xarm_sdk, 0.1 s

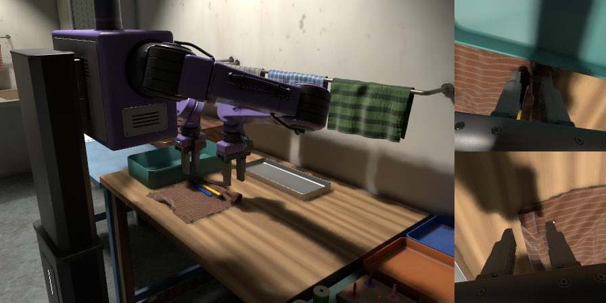R 367 -75 76, 0 0 -100, -100 0 0, 42. L 335 118 60, -1 6 -100, 100 5 0, 28. Base. Camera -330 -939 536, 58 75 -32, 79 -62 -1
right.set_servo_cartesian([367.2, -75.3, 75.7, -179.8, -0.1, -90.2])
right.set_gripper_position(383)
left.set_servo_cartesian([334.8, 117.8, 59.9, -179.9, -3.5, 92.9])
left.set_gripper_position(250)
base.move(0.0, 0.0, 0.0)

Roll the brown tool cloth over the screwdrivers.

right.set_servo_cartesian([367.3, -75.2, 75.8, -179.8, -0.1, -90.2])
left.set_servo_cartesian([333.2, 120.5, 40.8, -179.9, -3.0, 95.9])
base.move(-0.1, 0.0, 0.0)
